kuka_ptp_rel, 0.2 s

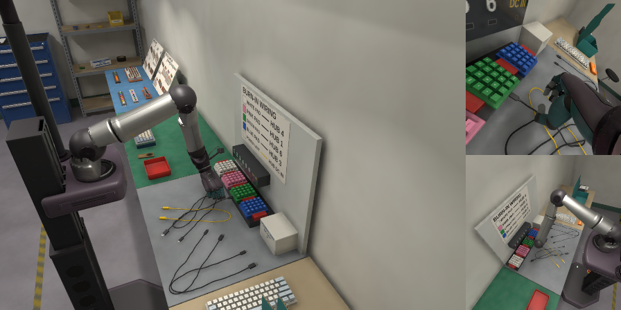R joints 5 71 27 98 89 -63 -9, 519 16 878, 13 0 -99, 11 -99 2, 11, tips 18 29 106, 18 65 108, 6 43 74, -10 40 66, -22 39 60. Torso joints 855. Base. Camera 150 -1076 1838, 31 78 -54, 92 -38 -2

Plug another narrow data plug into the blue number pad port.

PTP_REL {A1 0.77, A2 -2.39, A3 -2.84, A4 7.32, A5 -12.30, A6 4.56, A7 2.08}
GRIP(11.1)
